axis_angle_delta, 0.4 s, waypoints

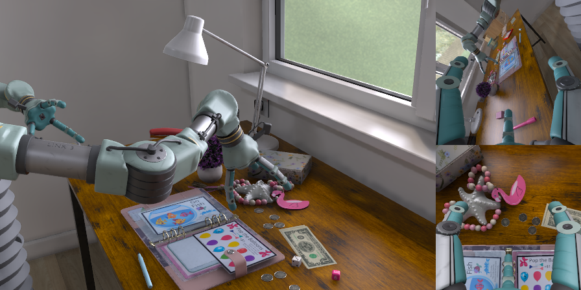R 633 -491 80, 39 -18 -90, -77 -60 -21, 142, tips 0 -82 147, 71 41 147, -71 41 147. L 465 48 177, -13 -96 -27, -89 23 -39, 142, tips 0 82 147, 71 -41 147, -71 -41 147. Camera -302 -1094 630, 74 57 -37, 60 -80 -5

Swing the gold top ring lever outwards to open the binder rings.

right position: 0.5 -0.3 -1.7; rotation: -0.11 -0.92 -0.38 0.1
left position: 0.0 0.0 0.0; rotation: -0.43 -0.90 -0.02 0.1
